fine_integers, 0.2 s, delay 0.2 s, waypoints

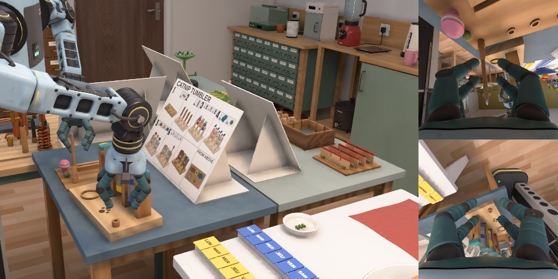R 332 -339 172, -10 19 -98, -100 -1 10, 36, tips 18 -26 131, 19 26 131, -19 26 131, -19 -26 131. L 186 125 112, 9 -70 -71, 99 1 12, 29, tips 18 23 131, 19 -23 131, -19 -23 131, -19 23 131. Base. Camera 361 -1252 661, 16 92 -36, 99 -16 4
33185,-33874,17160,-21642,21582,3184,3640,1818,-2627,13085,1857,2634,13111,-1857,2561,13112,-1857,-2556,13052,18550,12520,11229,17555,16950,-6025,2915,1846,2275,13140,1857,-2261,13098,-1857,-2325,13099,-1857,2307,13115,0,0,0

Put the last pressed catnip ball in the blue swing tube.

33235,-34080,17131,-21664,21617,3126,3628,1817,-2661,13082,1857,2635,13103,-1857,2582,13094,-1857,-2520,13060,15791,11125,9434,15626,17547,-6946,2927,1846,2328,13127,1857,-2323,13118,-1857,-2280,13089,-1857,2371,13087,2,13,-1
